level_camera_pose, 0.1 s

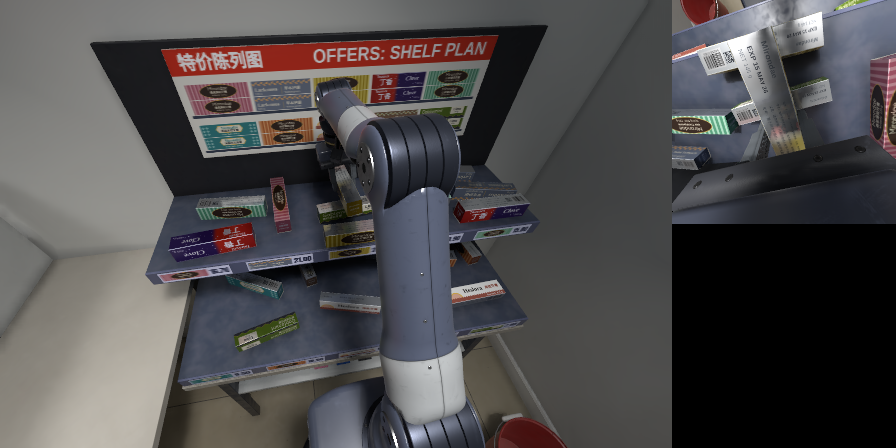R 21 451 588, 11 99 -1, -96 11 -25, 39. Base. Head -10 46. Camera 840, 0 72 70, 100 0 0
R505613397511599499404511475039 B500500500 E500500

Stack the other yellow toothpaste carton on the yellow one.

R508612391508600499402508517029
